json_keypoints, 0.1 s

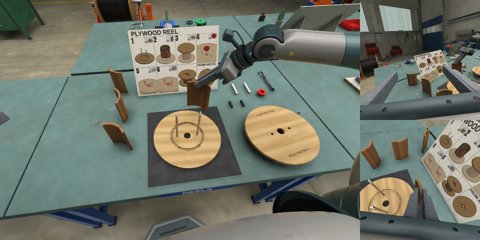R 586 -220 1042, 41 53 -74, 79 -61 1, 11. L 453 323 1200, 75 -65 -7, -65 -76 5, 128. Base. Camera 126 -20 1449, 59 -16 -79, -26 -97 0
{"right": {"points": [536.2, -283.0, 1131.5, 573.4, -210.0, 1042.4, 598.2, -229.1, 1042.6]}, "left": {"points": [362.1, 401.5, 1208.7, 404.3, 267.1, 1203.8, 500.7, 379.1, 1196.4]}, "base": [0.0, 0.0, 0.000]}

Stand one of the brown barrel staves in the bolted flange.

{"right": {"points": [534.9, -260.7, 1121.6, 558.3, -183.1, 1032.5, 576.9, -191.2, 1032.6]}, "left": {"points": [361.8, 401.5, 1208.7, 404.1, 267.1, 1203.7, 500.5, 379.1, 1196.5]}}
